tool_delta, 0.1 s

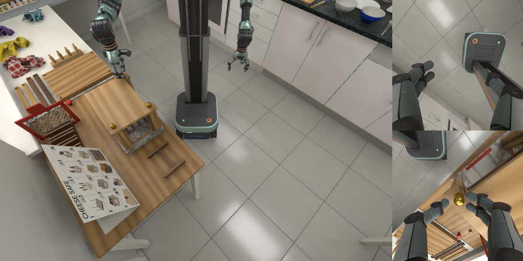R -391 685 755, 0 100 0, 4 0 -100, 32, tips 0 -25 145, 12 24 146, -12 24 146. L 263 905 1020, 0 100 0, -100 0 0, 90, tips 0 54 145, 12 -53 147, -12 -53 147. Base. Camera 1734, -2 86 51, 100 2 0

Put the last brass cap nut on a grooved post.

R480496484500500489499t500500500i500501500m500500500 L500500500500500500501t500500501i500500500m500500500 B500500500
